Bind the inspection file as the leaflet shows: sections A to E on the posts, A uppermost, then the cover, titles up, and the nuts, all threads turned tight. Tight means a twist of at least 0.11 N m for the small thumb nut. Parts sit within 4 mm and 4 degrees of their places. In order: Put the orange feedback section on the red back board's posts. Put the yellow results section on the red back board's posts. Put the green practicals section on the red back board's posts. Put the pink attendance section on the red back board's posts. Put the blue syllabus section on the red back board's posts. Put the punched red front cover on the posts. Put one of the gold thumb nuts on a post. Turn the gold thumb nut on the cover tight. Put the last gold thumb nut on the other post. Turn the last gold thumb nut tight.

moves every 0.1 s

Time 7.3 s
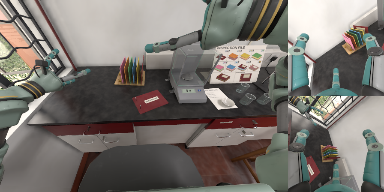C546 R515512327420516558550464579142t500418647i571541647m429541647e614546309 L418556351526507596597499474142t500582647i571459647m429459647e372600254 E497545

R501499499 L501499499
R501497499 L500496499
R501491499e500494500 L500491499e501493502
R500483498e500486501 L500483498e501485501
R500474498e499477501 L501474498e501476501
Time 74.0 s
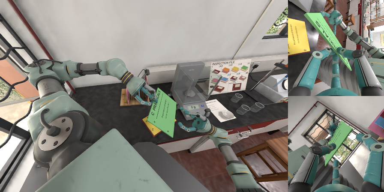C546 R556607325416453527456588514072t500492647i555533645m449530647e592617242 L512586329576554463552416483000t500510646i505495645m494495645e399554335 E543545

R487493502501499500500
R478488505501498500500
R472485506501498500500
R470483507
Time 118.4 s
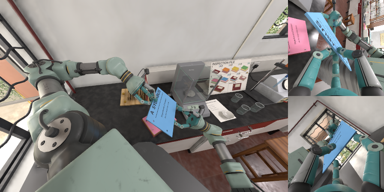C546 R545602328416453527456588515068t500492647i551529647m449530647e589619242 L512586330575554462552416483000t500511646i504496646m494495645e399554335 E543545

R477486505
R483488503
R490493501
hold
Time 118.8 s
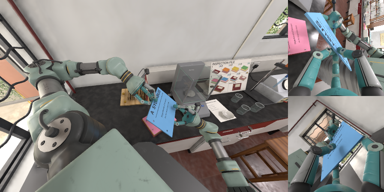C546 R540599330416453527456588515068t500492647i551529647m449530647e587620243 L512586330575554462552416483000t500511646i504495646m494495645e399554335 E543545

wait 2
R500498498
hold
Rt500519486i486490500m515491500
Rt500524483i485491500
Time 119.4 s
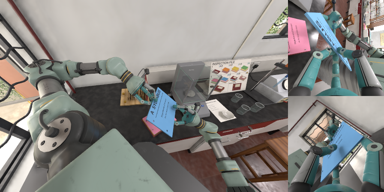C546 R540599330416453527456588515054t500501641i545525647m455527647e587620243 L512586330575554462552416483000t500511646i504496646m494495645e399554335 E543545

Rt500523482i485492500m515491500
Rt500519479i486493499m513492499
Rt500518478i486490497m513490498
Rt500518478i488489498m511489498
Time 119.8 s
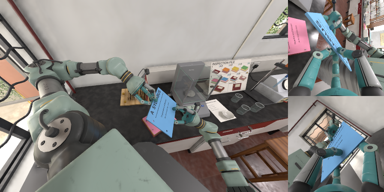C546 R540599330416453527455588515051t500511633i536526647m463526647e587620243 L512586330575554462552416483000t500510646i504495646m494495645e399554335 E543545

Rt500516478i492488498m508489498
R500500498500500500500t500516483i494488499m506489499
Ri496488499m505489499
Rm504489499
hold
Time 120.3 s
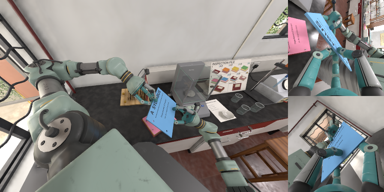C546 R540599330416452527455588515053t500512632i536527647m463527647e587620243 L512586330575554462552416483000t500510646i504495646m494495645e399554335 E543545

hold
L500498498t500488494i486509490m514509491
Lt500501500i499500500m501500500
Lt500502500i501499500m499499500
Lt500503500i502499500m498499500
Lt500503499i503499499m497499499
Lt500508500i510496499m493498500
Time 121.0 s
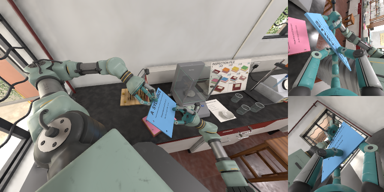C546 R540599330416452527455588515054t500513632i536527647m463527647e587620243 L512586330575554462552416483007t500514646i507492647m492492646e399554335 E543545

R500498498 Lt500506500i512497499m491497500
Li513497500m490498501
Li510499500m491499501
Li507500501m493500501
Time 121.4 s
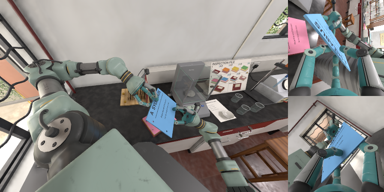C546 R540599330416453527455588515053t500513632i536527647m463527647e587620243 L512586330575554462552416483026t500519646i519489646m482489646e399554335 E543545

Li501501501
Li498501501
R500499498 L499498498i496501500m499501500
R502500498 L498497499i496502500m501501500
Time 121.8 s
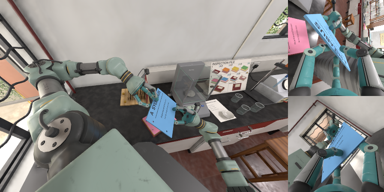C546 R540599330416453527455588515054t500513632i536527647m463528647e587620243 L512586330575554462552416483029t500519646i520489647m479489647e399554335 E543545

R505502497 L494494501
R510506495 L489490504i497502500m502501500
R512511495500501499500 L485491506501500503500m503501500
R513517497498504497500 L482495508501499507500i498502499
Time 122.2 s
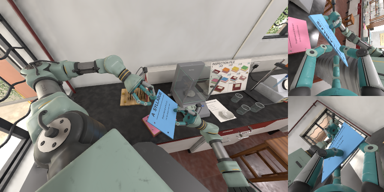C546 R542601329416453527456588515055t500514632i536528647m463528647e588619243 L509584331575554462552416483025t500519646i517490647m480490647e397554333 E543545

R511522501497509495500 L482507508501498514500i500500499m502500500
R507529507494514491500 L484520509502497522500i501499500
R504534512493518488500 L489532508503496529500m501500500
R503536515492521486500 L494539508505494533500
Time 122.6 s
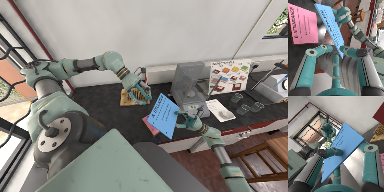C546 R545611332417462540465593515054t500513632i536528647m463528647e589622238 L503589335563569465568429483024t500519646i517490646m482490647e399553335 E543545

R505538518491522485500 L500543507506493534500
R505538519491522484500 L506546506507492534500
R507538520490521484500 L512549504508492534500
R507537521491521483500 L518551502509491534500e578490545
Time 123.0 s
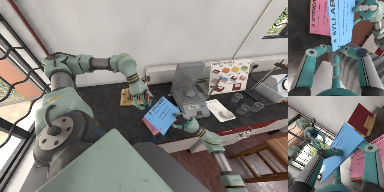C546 R547624339424482563486598512054t500513632i536528647m463528647e588626232 L503605337534590474591461487024t500519646i517490647m482490647e413550347 E543545

R509536522490520483500 L524553501511491533500e591491543
R510535523490520483500 L529553499512491531500
R510531521491517485500 L529549498511492527500
R509523517494514488500 L525538497509493521500
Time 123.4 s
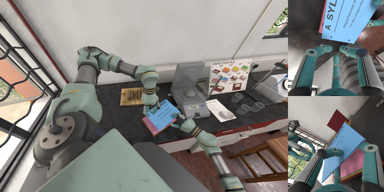C546 R550637347439503579507600501055t500514632i536528647m463529647e588626230 L511623338501599486600498494024t500519646i517490647m482490647e443548360 E543545

R506513511496509492500 L517524497506495514500
L509512497
L503504498502499502500
hold
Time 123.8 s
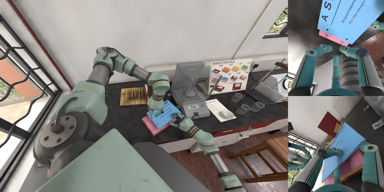C546 R551641351445510583514599497054t500513632i536528647m463528647e588625231 L514630338490599491599510498024t500519646i517490647m482490647e456550362 E543545

hold
hold
hold
hold
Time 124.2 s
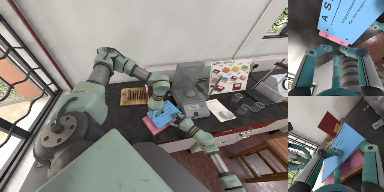C546 R551641351446510583514599497054t500513632i536528647m463529647e588625231 L515630338490599492599510498024t500519646i517490647m482490647e457550362 E543545

hold
hold
R497498496
R494499494
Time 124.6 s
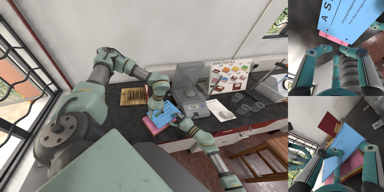C546 R551641350446510583514599497055t500514632i536528647m463529647e589625231 L515630338490599492599510498024t500519646i517490647m482490647e456550362 E543545

R490500491
R486501488
R483501487500499500500
R483501486
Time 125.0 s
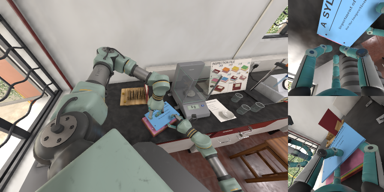C546 R547642347445510583514599497054t500513632i536528647m463528647e588626229 L515630338490599492599510498024t500519646i517490647m482490647e456550362 E543545

R487499489
R490500491
hold
R497501497
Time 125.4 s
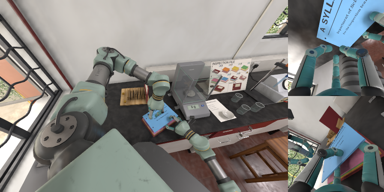C546 R544643345445510583514599497054t500513632i536528647m463529647e588627227 L515630338490599492599510498024t500519646i517490647m482490647e456550362 E543545

R499502498
R499503498
R500503498
R500502498
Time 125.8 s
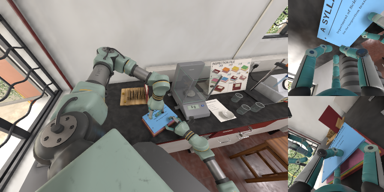C546 R544644345445510583514599497055t500514632i536528647m463529647e587628227 L515630338490599492599510498024t500519646i517490647m482490647e457550362 E543545

R500502499
R500501499
hold
R500499498
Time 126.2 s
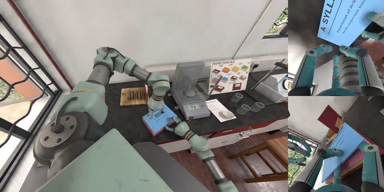C546 R544645345445510583514599497055t500514632i536528647m463529647e586629227 L515630338490599492599510498024t500519646i517490647m482490647e457550362 E543545

hold
hold
R500498498500500500500 L500496502501495501500
R499497498500500499500 L501493508502489501500
R499497498501500498500 L503488516504479502500
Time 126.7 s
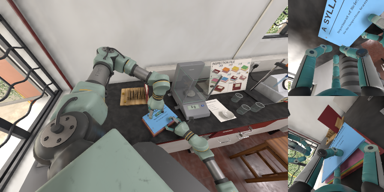C546 R544645345445511583514599497054t500513632i536528647m463529647e586628227 L515629339490599492599511503024t500519646i517490647m482490647e456549362 E543545

R499496498 L504485523505471503500
R500497498501500498500 L505483527506466503500
R500497498501500499500 L505482529506463503500
L504482530507462502500
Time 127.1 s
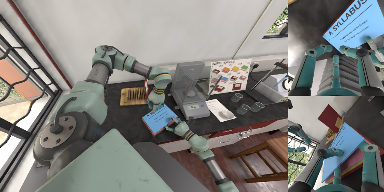C546 R543645345445511583517599498055t500514632i536528647m463529647e587628226 L516625348489599494592512537024t500519646i517490647m482490647e455548362 E543545

L503483530507462502500
L502484530507462502500
L502484529507462502500
R500498498 L502485529507462502500
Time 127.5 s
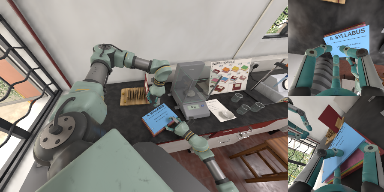C546 R543645345445511583517599498055t500514632i536528647m463529647e587628226 L517620358489599496567510574024t500519646i517490647m482490647e455546362 E543545

L502485530507462502500
L501486530507462502500
L500487530507462501500
L499488529508462501500
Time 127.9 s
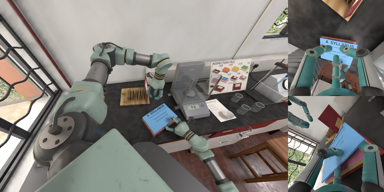C546 R543645344445511583517599498054t500513632i536528647m463529647e587628226 L517616369488599498529505596024t500519646i517490647m482490647e455545362 E543545

L498489529508463501500e505495500
L498490529508463501500
L498490529507463500500
L497491529508462500500
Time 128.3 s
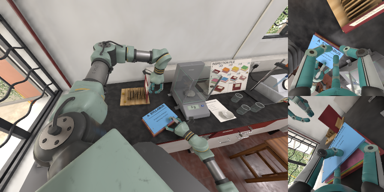C546 R543645344445511583517599498055t500514632i536528647m463529647e587628226 L517613379487599501487497599024t500519646i517490647m482490647e456544362 E543545

L496492529508462499500
L496493529508462499500
L495493528508462499500
L494494528508462499500
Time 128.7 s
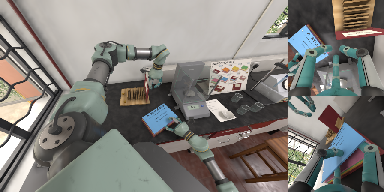C546 R543645344445511583517599498055t500514632i536528647m463529647e587628226 L515611389486599504446489583024t500519646i517490647m482490647e457545362 E543545

L494494528508462499500
L494495529508463499500
L493496529508463498500
L492497528508463498500
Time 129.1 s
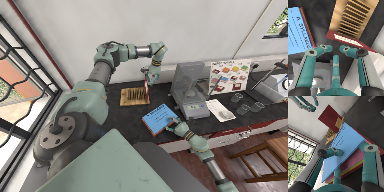C546 R543645344445511583517599498054t500513632i536528647m463529647e587628226 L513610399485599506416484552024t500519646i517490647m482490647e460546362 E543545

L491498528509462498500
L491498528509463498500
L491498527508464497500
L493498522507470497500
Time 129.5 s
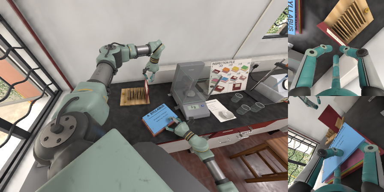C546 R543645344445511583517599498055t500514632i536528647m463529647e587628226 L510610409485598509402484511024t500519646i517490647m482490647e462547362 E543545

L494499516505478498500
L497499508504487499500
hold
L499498499501498500500
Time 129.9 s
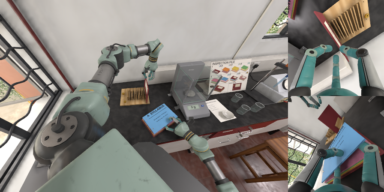C546 R543645344445511583517599498055t500514632i536528647m463529647e587628226 L509610414485598510402486490024t500519646i517490647m482490647e464548362 E543545

L499498498
hold
hold
Rt500482514i515509500m485509500
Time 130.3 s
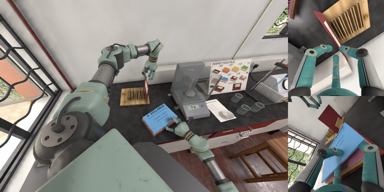C546 R543645344445511583517599498054t500513632i536528647m463529647e587628226 L509610414484598510402485490024t500519646i517490647m482490647e464548362 E543545

Rt500476517i516508500m484508500
Rt500476516i517506499m483506499
Rt500479510i517505498m488504498
Rt500491503i514502497m498500499
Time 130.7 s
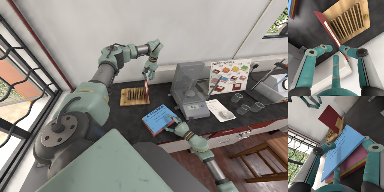C546 R543645344445511583516599498076t500489649i553535647m447535647e587628226 L509610414484598510402485490024t500519646i517490647m482490647e464548362 E543545

Rt500495502i509500498m503499500
Rt500498501i497496499m509498500
Ri490495501m509498500
Rm503499500
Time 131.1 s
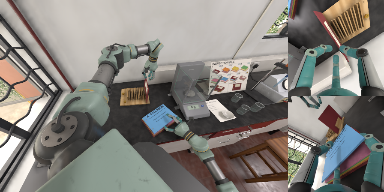C546 R543645344445511583516599498079t500483652i557535645m452534647e587628226 L509610414484598510402485490024t500519646i517490647m482490647e464548362 E543545

hold
Rm497500500
hold
hold
R501498496 L499503498500500499500
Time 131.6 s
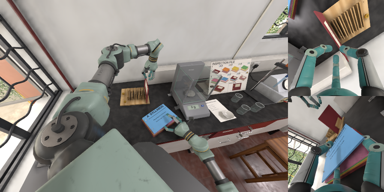C546 R543645344445511583516599498076t500483652i552533646m451534647e587628226 L509610414484598510402485490024t500519646i517490647m482490647e464548362 E543545

R502498494 L498508498501500497500
R505498490 L497516498501500496500
R507498488 L496521498501500495500
R508498485 L497523499
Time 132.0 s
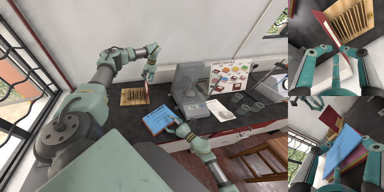C546 R545645342445511583517599498076t500483652i551533646m451534647e588629224 L508615414489599511401490490024t500519646i517490647m482490647e461551362 E543545

R509498484 L497522499
R510498483i499498500 L498517500
R510498483 L499511499
R510498484 L499506499
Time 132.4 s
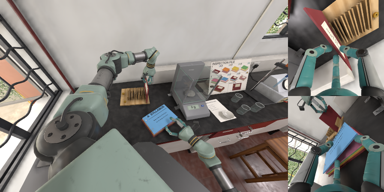C546 R548645337445511583517599498075t500483652i550532646m451534647e590629219 L507622415490599511401491490024t500519646i517490647m482490647e460555362 E543545

R509498485i499499500
R508498487
R505498490t500504498m499499500
R503498494t500506497m498498500
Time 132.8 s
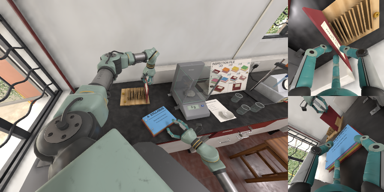C546 R551645333445511583517599498073t500485651i550531646m450533647e592629215 L507622415490599511401491490024t500519646i517490647m482490647e460556362 E543545

Rt500507496m498497500
R501499498t500505497
Rt500503498
Rt500502499
hold
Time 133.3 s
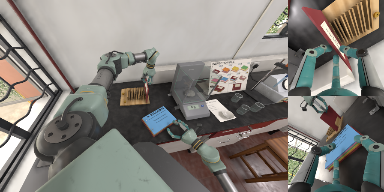C546 R551645333445511583517599498069t500491647i550531646m449530647e592629214 L507622415490599511401491490024t500519646i517490647m482490647e460556362 E543545

R500495498 Lt500496501i496503500m505503500
R501490496
R502482494 Lt500496500i495503500
R504473491501498502500 Lt500494500i495503500m505503500
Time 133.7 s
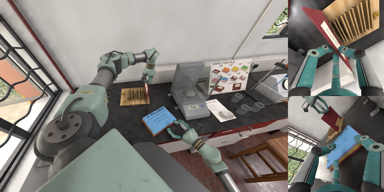C546 R552642332445511583516599498069t500492647i550531646m449530647e594628214 L507622415490599511401491490015t500515647i513493647m487493647e460556362 E543545

R504468489503495505500 Lt500494500i495502500m505503500
R503466488505490510500 Lt500495500i495503500m505503500
R501467488507486514500 Lt500500499i495503500m505503500
R501469489509483517500 Li495503499m501501499
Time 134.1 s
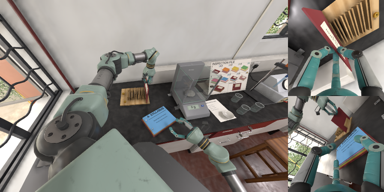C546 R552632329436500577506600504069t500492647i550531646m449530647e596626213 L507622415490599511401491490006t500513647i509495647m491495648e460556362 E543545

R501469490510481518500 Li494503499
R503469491511480519500 Lt500488495i489507492m512507492
R505468493510479518500 L500497498t500479490i479512484m522513484
R506468494510478518500 L500496498t500473485i473516475m529517476
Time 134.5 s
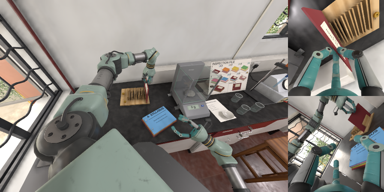C546 R553621326422478559483598514069t500492647i550531646m449530647e593627219 L507622415490599511401491490000t500511646i505496646m494496645e460556362 E543545

R507467495509478517500 L501491498t500475485
R509468496509478517500 L502482498500500499500m527516477
R509471497508480515500 L503471498
R508476497506484512500 L502462497
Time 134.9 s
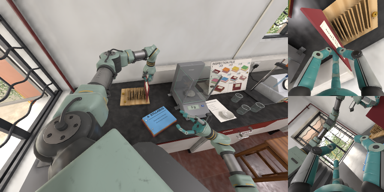C546 R555611324417458537462591516069t500492647i550531646m449530647e593621232 L508617415490599511401491490000t500510646i505496646m494496645e459554362 E543545

R505483497504489507500 L501453497
R502490497502494504500 L501443497500499500500
L501435497
L501430497
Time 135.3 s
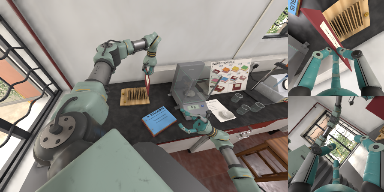C546 R556608324417453530456589515069t500492647i550531646m449530647e593618238 L508599415490599511401492489000t500510646i505496646m494496645e460545362 E543545

R500498498 L502432497500502501500
L504438497500506502500
L510452497500513504500
L516471496501522506500
